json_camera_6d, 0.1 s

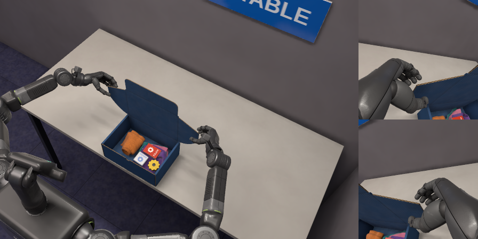R 73 64 1505, -68 -8 73, 61 -62 49, 40, tips 15 19 125, 21 74 125, 4 74 125, -13 75 122, -28 77 110. L -313 -138 1634, 71 64 28, -43 71 -55, 40, tips 15 -19 124, 21 -74 125, 4 -74 125, -12 -75 122, -28 -77 110. Base. Camera 2297, 4 -59 -81
{"right": {"position": [0.073, 0.064, 1.505], "rotation": [-0.415, -0.779, -0.470, 0.609, -0.621, 0.493], "gripper": 0.040, "thumb": [0.015, 0.019, 0.125], "index": [0.021, 0.074, 0.125], "middle": [0.004, 0.074, 0.125], "ring": [-0.013, 0.075, 0.122], "little": [-0.028, 0.077, 0.110]}, "left": {"position": [-0.313, -0.138, 1.634], "rotation": [0.553, -0.274, -0.787, -0.431, 0.715, -0.551], "gripper": 0.040, "thumb": [0.015, -0.019, 0.124], "index": [0.021, -0.074, 0.125], "middle": [0.004, -0.074, 0.125], "ring": [-0.012, -0.075, 0.122], "little": [-0.028, -0.077, 0.110]}, "base": [0.000, 0.000, 0.000]}

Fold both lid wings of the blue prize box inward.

{"right": {"position": [0.073, 0.064, 1.506], "rotation": [-0.414, -0.780, -0.470, 0.609, -0.621, 0.493], "gripper": 0.033, "thumb": [0.015, 0.027, 0.124], "index": [0.021, 0.071, 0.125], "middle": [0.004, 0.072, 0.125], "ring": [-0.013, 0.072, 0.122], "little": [-0.028, 0.074, 0.110]}, "left": {"position": [-0.313, -0.138, 1.634], "rotation": [0.553, -0.275, -0.786, -0.429, 0.715, -0.552], "gripper": 0.036, "thumb": [0.016, -0.024, 0.123], "index": [0.021, -0.072, 0.125], "middle": [0.004, -0.072, 0.125], "ring": [-0.012, -0.072, 0.122], "little": [-0.028, -0.074, 0.110]}, "base": [0.000, 0.000, 0.000]}
